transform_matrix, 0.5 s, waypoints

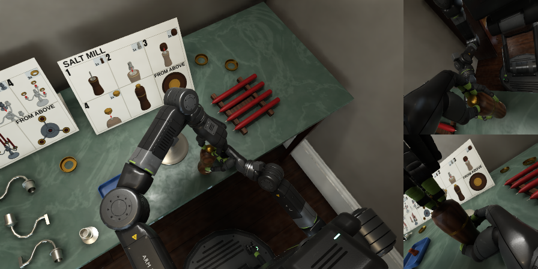R 437 -55 61, 32 88 -34, 94 -34 0, 38, tips 16 20 124, 25 72 125, 6 74 126, -10 43 56, -22 42 51. L 438 -56 176, 0 0 -100, 80 60 0, 20, tips 16 -28 124, 24 -62 126, 7 -63 126, -10 -43 56, -22 -42 51. Base. Camera 170 187 1055, 33 -25 -91, -50 -86 6
right matrix: 0.119 0.939 0.322 0.437 0.317 -0.343 0.884 -0.055 0.941 -0.003 -0.338 0.061; gripper: 0.038; thumb: 0.016 0.020 0.124; index: 0.025 0.072 0.125; middle: 0.006 0.074 0.126; ring: -0.010 0.043 0.056; little: -0.022 0.042 0.051
left matrix: -0.604 0.797 0.001 0.438 0.797 0.604 -0.001 -0.056 -0.002 0.000 -1.000 0.176; gripper: 0.020; thumb: 0.016 -0.028 0.124; index: 0.024 -0.062 0.126; middle: 0.007 -0.063 0.126; ring: -0.010 -0.043 0.056; little: -0.022 -0.042 0.051
base: 0.000 0.000 0.000

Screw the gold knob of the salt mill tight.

right matrix: 0.116 0.939 0.323 0.437 0.317 -0.343 0.884 -0.055 0.941 0.000 -0.337 0.061; gripper: 0.023; thumb: 0.019 0.055 0.112; index: 0.022 0.053 0.120; middle: 0.006 0.059 0.121; ring: -0.011 0.042 0.056
left matrix: -0.945 0.326 -0.001 0.438 0.326 0.945 0.003 -0.055 0.002 0.003 -1.000 0.175; gripper: 0.032; thumb: 0.015 -0.022 0.124; index: 0.023 -0.071 0.125; middle: 0.007 -0.070 0.126; ring: -0.010 -0.042 0.060; little: -0.022 -0.041 0.054
